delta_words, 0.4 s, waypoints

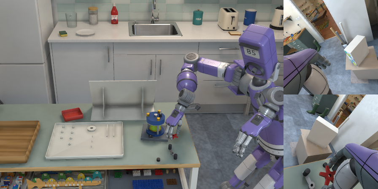R 190 1045 1516, 0 100 0, -72 0 -70, 42, tips 15 19 124, 23 75 125, 7 77 125, -10 42 56. L 413 772 1051, 0 100 0, 83 0 56, 96, tips 15 12 123, 21 -106 124, 4 -106 125, -13 -107 122. Base. Camera 1169, 1 47 88, 100 -2 0

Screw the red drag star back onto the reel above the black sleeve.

R left 19 up 60 away 50 ccw 26 close 15t501511498i500495499m499494499r500500500 L right 0 B500500500
